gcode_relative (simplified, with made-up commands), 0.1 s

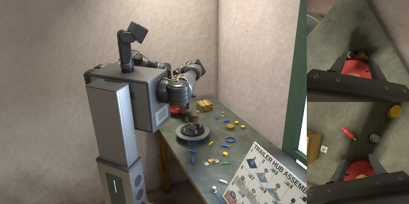R 601 -21 52, 0 0 -100, -100 5 0, 60. L 608 117 52, 0 0 -100, 100 -5 0, 60. Base. Camera -995 -839 971, 75 51 -43, 52 -85 -9

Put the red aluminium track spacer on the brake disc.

T1 G91 G1 X-0.4 Y1.5 Z-0.7 A0.0 B0.0 C0.0 S59.9
T2 G91 G1 X0.5 Y-2.2 Z-0.1
